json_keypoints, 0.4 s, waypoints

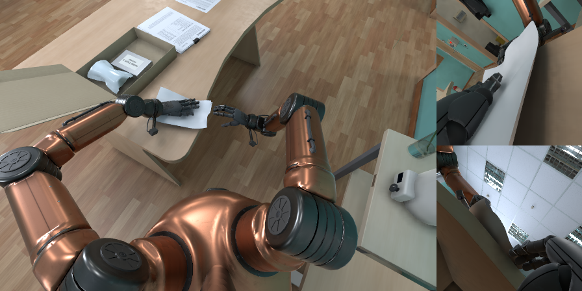R 494 -146 694, 37 87 -34, 13 31 94, 81, tips 13 -11 103, 18 89 104, 3 89 105, -10 90 102. L 520 8 722, 6 -18 -98, -27 94 -19, 26, tips 46 -87 62, 22 -120 81, 4 -130 83, -15 -123 80. Camera 40 -16 1401, 43 -12 -90, -26 -97 0
{"right": {"points": [449.9, -249.5, 734.2, 487.8, -161.3, 646.2, 500.7, -129.9, 740.9], "thumb": [12.7, -10.5, 103.2], "index": [18.0, 89.5, 103.9], "middle": [2.9, 89.3, 104.9], "ring": [-10.5, 90.0, 101.9]}, "left": {"points": [512.2, 30.4, 840.0, 513.4, 29.9, 717.9, 525.6, -13.1, 726.7], "thumb": [46.3, -87.3, 62.2], "index": [22.3, -120.4, 81.1], "middle": [3.5, -130.5, 83.4], "ring": [-14.7, -123.3, 80.3]}}

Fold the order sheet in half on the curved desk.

{"right": {"points": [457.4, -236.4, 735.0, 495.2, -148.4, 647.1, 508.2, -116.9, 741.1], "thumb": [12.7, -10.6, 103.6], "index": [18.0, 88.6, 104.0], "middle": [2.9, 89.4, 104.9], "ring": [-10.4, 90.1, 101.9]}, "left": {"points": [512.9, 29.8, 836.7, 515.2, 24.6, 715.8, 523.5, -4.4, 721.1], "thumb": [46.1, -87.4, 62.2], "index": [21.9, -119.2, 82.8], "middle": [3.7, -121.6, 92.6], "ring": [-14.8, -122.7, 81.3]}}
